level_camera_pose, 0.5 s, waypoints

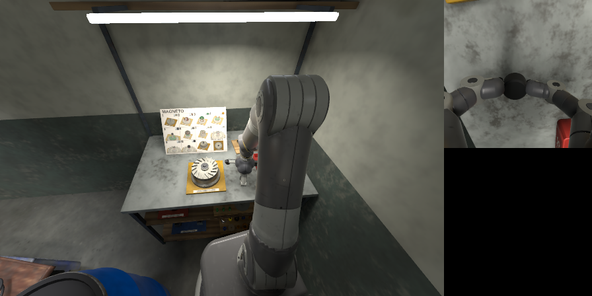R 117 724 484, 0 100 -1, 8 1 100, 23, tips 0 -28 157, 30 126 155, 0 19 160, -30 126 155. Camera 752, 0 71 71, 100 0 0
R529681371500600499508501600023t500500500i500500500m500500500r500500500

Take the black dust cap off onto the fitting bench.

R529686371500600500508500600009t500518492m500473484
